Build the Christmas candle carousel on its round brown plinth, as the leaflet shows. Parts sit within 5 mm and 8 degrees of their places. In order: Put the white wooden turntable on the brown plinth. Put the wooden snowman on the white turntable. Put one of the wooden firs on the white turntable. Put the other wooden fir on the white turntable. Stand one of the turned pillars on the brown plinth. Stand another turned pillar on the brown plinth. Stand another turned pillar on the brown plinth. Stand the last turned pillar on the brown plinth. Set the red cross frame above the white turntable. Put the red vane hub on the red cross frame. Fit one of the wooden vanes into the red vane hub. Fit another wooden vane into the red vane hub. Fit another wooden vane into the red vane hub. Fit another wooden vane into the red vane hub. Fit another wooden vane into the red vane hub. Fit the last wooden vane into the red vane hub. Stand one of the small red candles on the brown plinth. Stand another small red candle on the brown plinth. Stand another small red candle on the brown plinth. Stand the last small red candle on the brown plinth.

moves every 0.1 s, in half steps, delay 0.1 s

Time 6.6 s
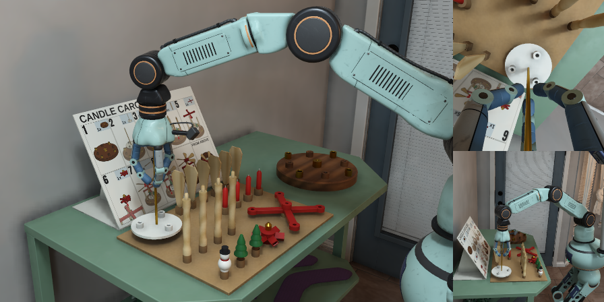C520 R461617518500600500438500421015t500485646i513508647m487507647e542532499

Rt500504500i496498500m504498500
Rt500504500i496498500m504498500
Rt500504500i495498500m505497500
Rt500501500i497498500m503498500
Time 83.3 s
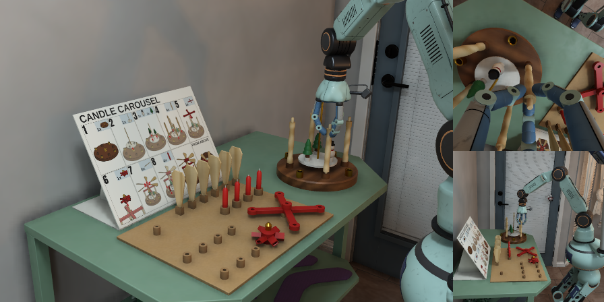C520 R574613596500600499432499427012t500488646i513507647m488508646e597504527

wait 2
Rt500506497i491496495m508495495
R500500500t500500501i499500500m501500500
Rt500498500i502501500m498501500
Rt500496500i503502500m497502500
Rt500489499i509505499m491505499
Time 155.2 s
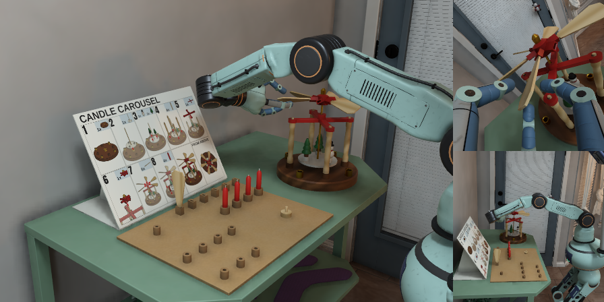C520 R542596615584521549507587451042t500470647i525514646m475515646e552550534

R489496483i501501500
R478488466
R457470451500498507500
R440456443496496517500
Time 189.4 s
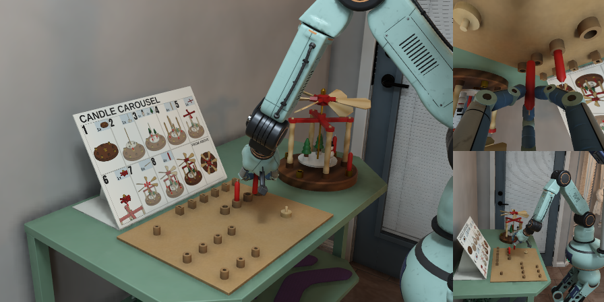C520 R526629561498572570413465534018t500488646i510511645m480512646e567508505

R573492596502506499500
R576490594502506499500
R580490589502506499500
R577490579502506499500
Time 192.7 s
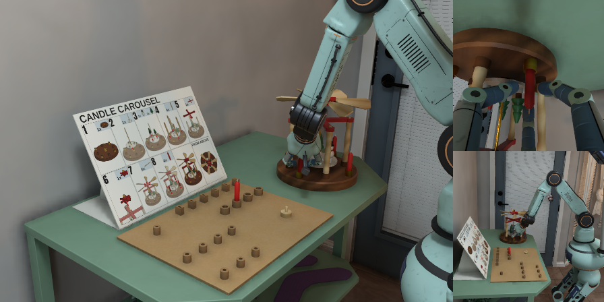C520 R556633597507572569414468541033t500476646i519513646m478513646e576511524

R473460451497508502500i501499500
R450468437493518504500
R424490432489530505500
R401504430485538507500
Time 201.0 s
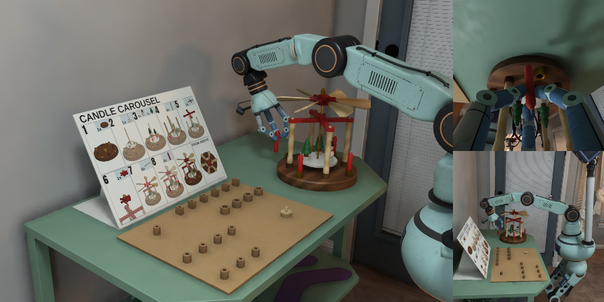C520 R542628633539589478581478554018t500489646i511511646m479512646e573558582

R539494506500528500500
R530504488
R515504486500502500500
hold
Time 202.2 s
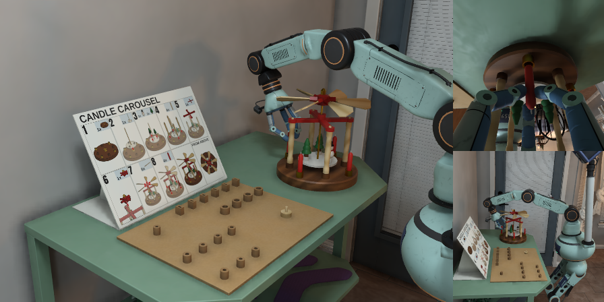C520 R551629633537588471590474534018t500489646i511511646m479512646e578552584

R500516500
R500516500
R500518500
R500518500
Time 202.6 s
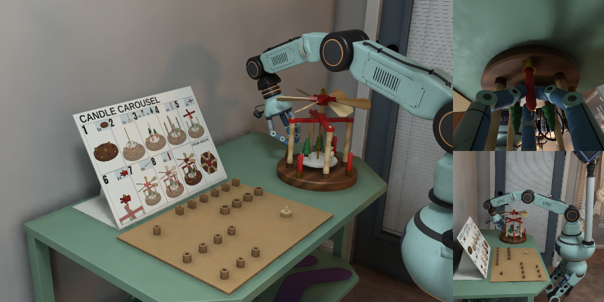C520 R551633633538588472590473534018t500489645i510512645m479512646e577553584

R501514502
R501510502
hold
hold
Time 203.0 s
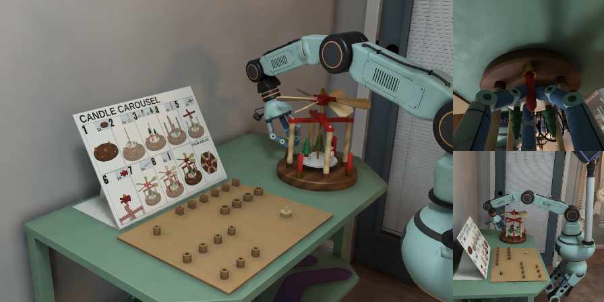C520 R551635633538588472590473534017t500490645i509513645m479512646e577555584

R502502499t500497501i497494498
R502500499t500499500i499498499
Ri501501500m499501500
Rt500499499i503502500m497502500
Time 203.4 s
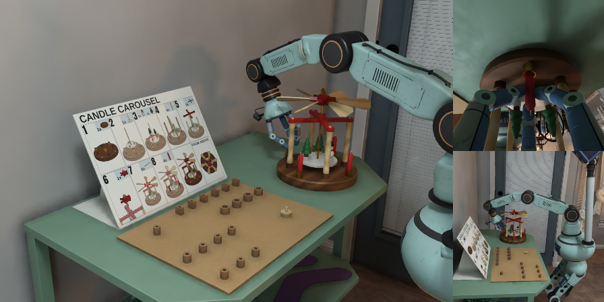C520 R551635633538588472590473534019t500487646i510513645m479512646e577554584

Rt500496500i505503500m495503500
R501500502t500489500i508501501m497502500
Rt500489501i508499501m501499500
Rt500493501i506498501m504498500
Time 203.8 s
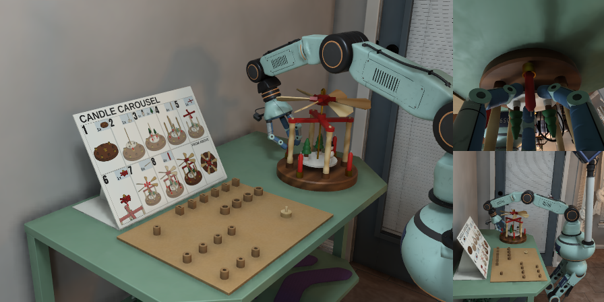C520 R551635633538588472590473534030t500480646i516514646m476514646e577554584

R498496501t500493501i508501501m499500501
R493480504
R484464505
R463470495500488500500
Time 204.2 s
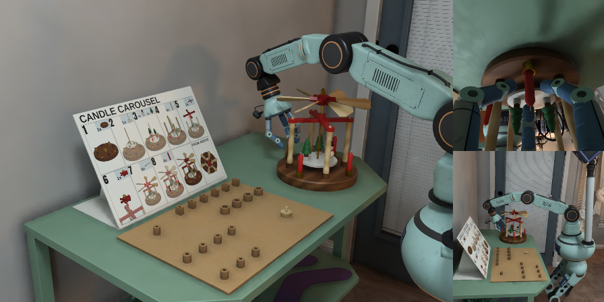C520 R550630634538588472590473534041t500472647i524515647m476514647e577555584

R443488477500472500500i501500500
R428510446498454501500
R427518419498442501500
R438496402498438501500
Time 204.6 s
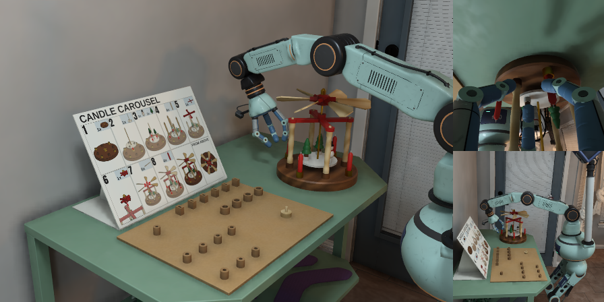C520 R538631626543588482578474556042t500471647i525515647m475514647e571555579

R449464397498438501500
R461436394498436501500
R469420396498438501500
R473412398497440499500
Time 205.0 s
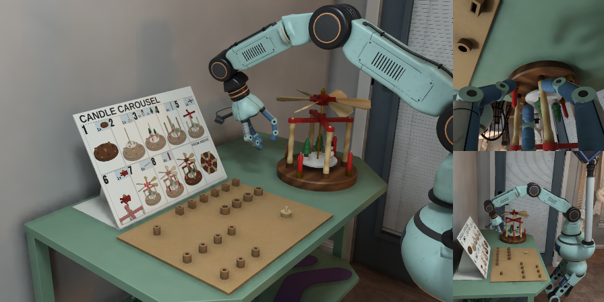C520 R528622604546589503544474586042t500471647i525515647m475514647e565536561

R473410401497438499500
R472418411496440500500
R472430423496442500500
R481466448497458499500
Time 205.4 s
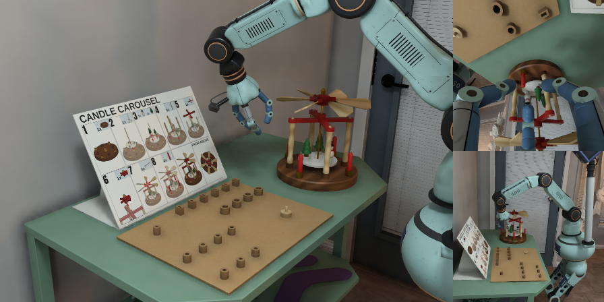C520 R522603584540589521501476597042t500471647i525515647m475514647e570516543

R489498471499476498500
R494508490500490500500
hold
hold
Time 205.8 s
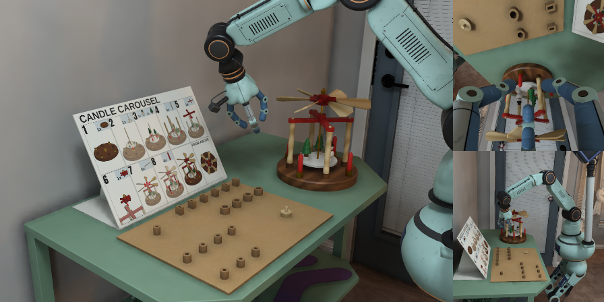C520 R519601579536589528484477596042t500471647i525515647m475514647e572511536

hold
hold
hold
hold
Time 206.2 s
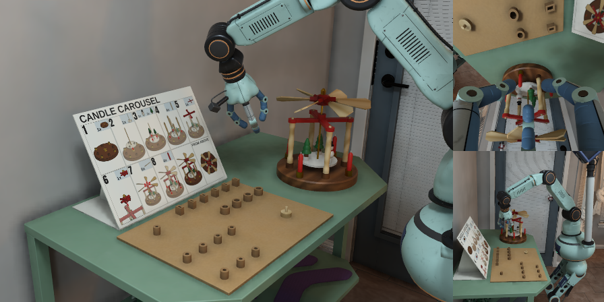C520 R519602579536589528484477596042t500471647i525515647m475514647e572511537

hold
hold
hold
hold
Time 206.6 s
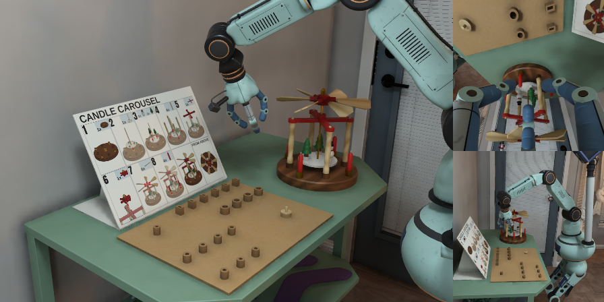C520 R519602579536589528484477596042t500471647i525515647m475514647e572512537

done
